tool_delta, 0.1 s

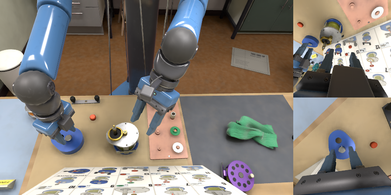R -229 541 264, 0 100 0, 39 0 92, 38. L 11 441 251, -31 88 -35, 75 0 -66, 48. Base. Camera 600, 4 79 61, 100 -4 0

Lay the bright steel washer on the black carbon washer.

R500500500 L530542493494499489500 B500500500
